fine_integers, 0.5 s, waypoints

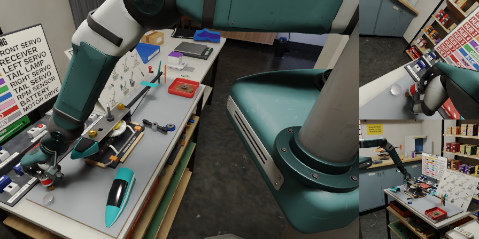R 247 646 63, 0 0 -100, 30 95 0, 15, tips 17 25 106, 17 66 108, 6 44 72. Base. Camera -188 359 604, 76 -17 -63, -18 -98 5
24724,64576,6255,4730,31036,42,1489,1697,2486,10635,1734,6600,10773,602,4350,7203,0,0,0

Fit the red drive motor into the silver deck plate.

24726,64626,8778,4738,31030,60,30,1794,3272,10327,1948,5594,10378,603,4354,6724,-11,0,5
